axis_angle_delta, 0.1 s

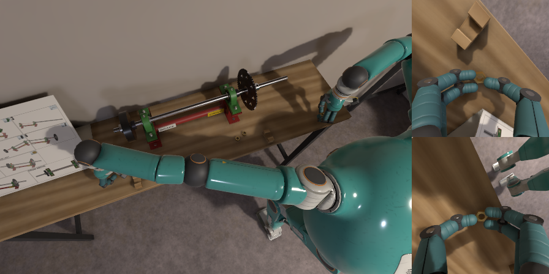R 341 -60 30, -1 1 -100, -89 45 2, 11, tips 0 -14 128, 12 15 130, -12 12 130. L 393 781 19, 1 0 -100, -62 78 -1, 10, tips 0 14 128, 12 -15 131, -12 -11 129. Base. Camera 70 566 841, 39 -16 -91, -36 -93 1

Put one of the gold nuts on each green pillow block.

right position: 0.0 0.0 2.2; gripper: 0.0; thumb: 0.0 0.2 -0.1; index: 0.0 -0.4 -0.1; middle: 0.0 0.0 0.0
left position: -0.1 0.0 0.7; rotation: 0.27 0.96 0.00 0.1; gripper: 0.0; thumb: 0.0 -0.3 -0.1; index: 0.0 0.4 -0.1; middle: 0.0 0.0 0.0
base: 0.0 0.0 0.0
